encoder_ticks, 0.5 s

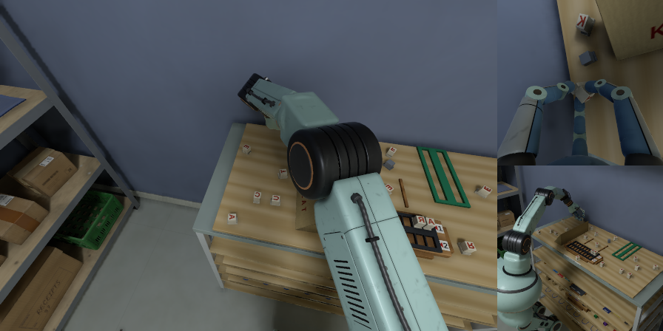R joints -28 54 51 -46 63 -85, 679 202 933, 42 -44 -80, -53 59 -61, 20, tips 0 -18 146, 16 8 146, -16 8 146. Torso joints 248. Base. Camera 48 225 1489, 61 12 -78, 20 -98 0
1732,2660,2630,1528,2767,1079,20,0,-18,146,16,8,146,-16,8,146,248,0,0,2048

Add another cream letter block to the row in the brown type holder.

1783,2685,2482,1856,2907,999,5,0,-11,143,5,3,141,-5,3,141,248,0,0,2048
